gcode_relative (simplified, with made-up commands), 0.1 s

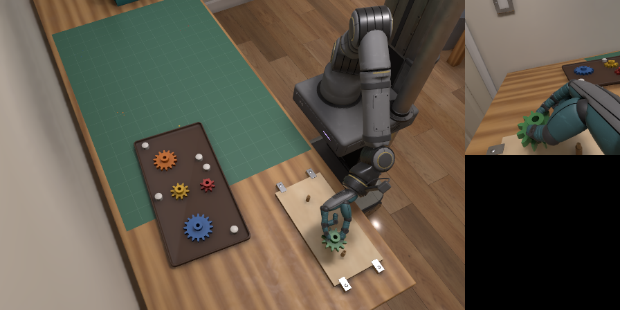R 400 438 90, 37 73 -57, 89 -45 0, 10, tips 13 23 104, 13 54 105, 6 37 53. Base. Camera 784 670 1010, -24 -50 -83, -89 45 -1

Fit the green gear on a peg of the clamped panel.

G91 G1 X-3.9 Y6.6 Z-3.9 A0.0 B0.0 C3.2 S0.0
